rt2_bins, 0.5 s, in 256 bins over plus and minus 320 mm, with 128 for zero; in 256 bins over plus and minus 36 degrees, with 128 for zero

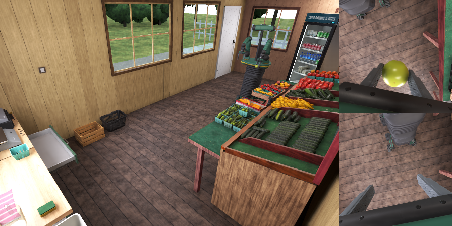R 427 -144 1159, 0 0 -100, 0 100 0, 110. L 457 202 1098, 34 -10 -93, 55 83 11, 61. Base. Camera 4129 1505 2095, -63 -60 -49, -70 72 1

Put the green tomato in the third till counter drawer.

0 128 128 128 128 128 128 0 128 128 128 128 128 128 117 193 114 128
